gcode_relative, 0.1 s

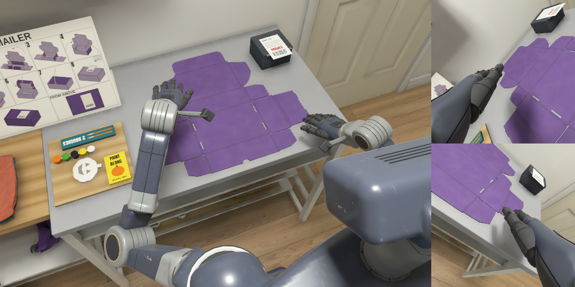R 417 -226 839, 0 0 -100, 100 0 0, 29, tips 56 104 75, 27 143 97, 5 153 102, -18 145 98, -40 123 85. L 583 170 964, 17 -1 -99, -93 33 -16, 28, tips 55 -104 75, 26 -140 101, 4 -153 102, -18 -145 98, -40 -123 85. Base. Camera -16 254 1715, 53 -17 -83, -34 -94 -2

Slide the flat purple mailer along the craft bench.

T1 G91 G1 X0.0 Y0.0 Z0.0 A0.0 B0.0 C0.0 S29.6
T2 G91 G1 X-2.8 Y12.1 Z-10.3 A0.1 B2.2 C0.5 S27.9
